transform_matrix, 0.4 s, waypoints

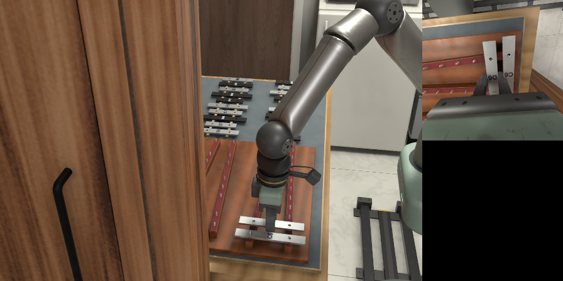R 455 352 923, 0 0 -100, -2 100 0, 24. Base. Camera 359 1256 1714, 21 -82 -53, -97 -23 -3
matrix: -1.000 -0.025 -0.001 0.455 -0.025 1.000 -0.004 0.352 0.001 -0.004 -1.000 0.923; gripper: 0.024
base: 0.000 0.000 0.000

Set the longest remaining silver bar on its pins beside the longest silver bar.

matrix: -1.000 -0.024 -0.001 0.454 -0.024 1.000 -0.004 0.353 0.001 -0.004 -1.000 0.917; gripper: 0.021
